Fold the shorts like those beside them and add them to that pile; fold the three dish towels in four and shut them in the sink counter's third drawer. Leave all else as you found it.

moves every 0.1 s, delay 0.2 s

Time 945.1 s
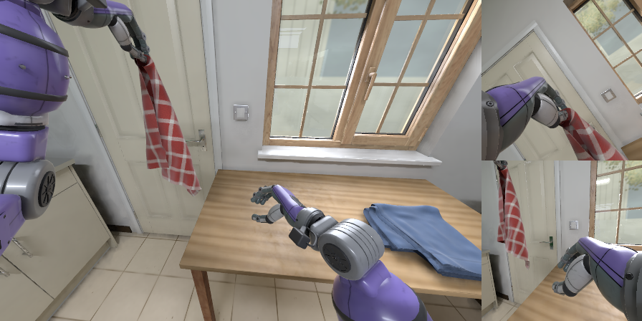C528 R510581332436568537507458590031t515524624i521569625m504570625r488571621e565611244 L437493372505577564494564424000t517455622i522443625m504441625r488447622e412539298 E506529

hold
hold
hold
hold
hold
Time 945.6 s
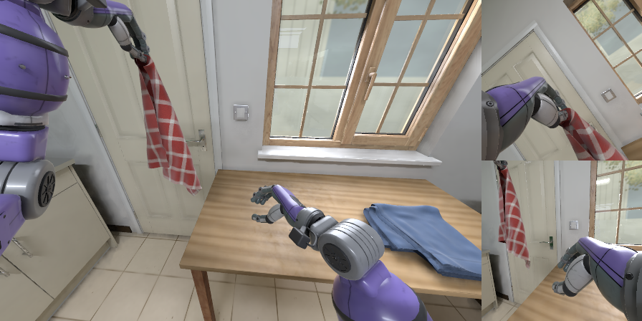C528 R510581332436568537507458590031t515524624i521569625m504570625r488571621e565611244 L437493372505577564494564424000t517455622i522443625m504441625r488447622e412539299 E506529

hold
hold
hold
hold
hold
hold
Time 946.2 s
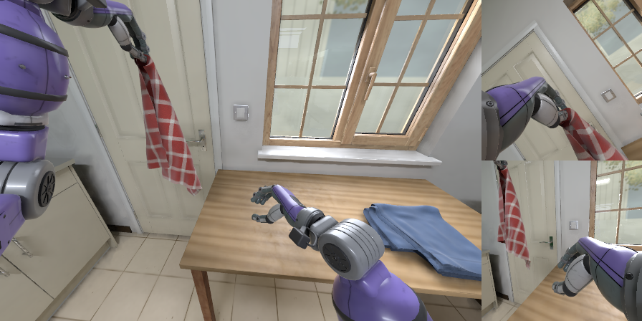C528 R510581332436568537507458590031t515524624i521569625m504570625r488571621e565611244 L437493372505577564494564424000t517455622i522443625m504441625r488447622e412539299 E506529

R502501499498504502500t500499500i500501500m500501500 L504503498498500501500
R504503498497508505500r500501500 L508505497497501502500
R505504498496509506500e493505489 L510506496497501502500
R504504498496509506500t500499500i500501500e501502492 L509506496496501501500
R504504498496510506500e504501493 L510507497496501501500
